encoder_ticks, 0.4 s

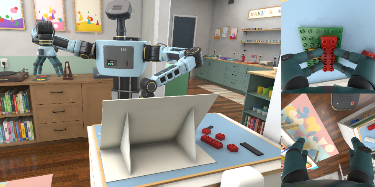R joints 125 64 -109 110 -71 98 135, 423 -281 273, 0 0 -100, 0 100 0, 112, tips 19 -66 131, 19 66 131, -19 66 131, -19 -66 131. L joints 94 57 -118 112 -98 68 162, 418 243 23, 0 4 -100, -26 96 3, 20, tips 19 19 108, 19 -18 107, -19 -18 107, -19 19 108. Torso joints 710. Base. Camera 1323 350 460, -95 -16 -27, -17 98 3
3474,2778,812,3298,1236,3160,3579,112,19,-66,131,19,66,131,-19,66,131,-19,-66,131,3118,2693,707,3321,929,2825,3887,20,19,19,108,19,-18,107,-19,-18,107,-19,19,108,710,0,0,2048

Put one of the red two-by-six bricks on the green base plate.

3474,2772,813,3291,1239,3162,3577,112,19,-66,131,19,66,131,-19,66,131,-19,-66,131,3092,2735,713,3320,939,2759,3841,5,19,13,106,19,-11,105,-19,-10,104,-19,10,104,708,0,0,2048
